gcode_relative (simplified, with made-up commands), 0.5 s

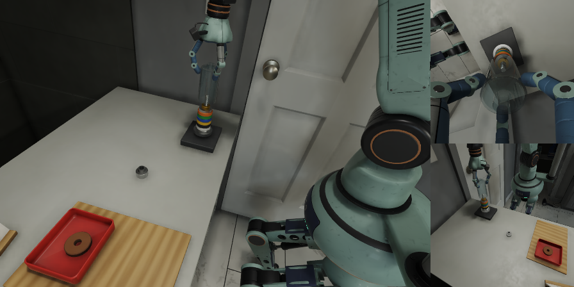R 423 -177 260, 0 1 -100, 60 -80 0, 54, tips 0 -33 146, 31 19 146, -31 18 146. Base. Camera 282 487 521, 11 -78 -62, -96 -23 13

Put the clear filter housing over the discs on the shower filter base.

G91 G1 X-0.1 Y0.4 Z-28.5 A0.0 B0.0 C0.0 S39.5
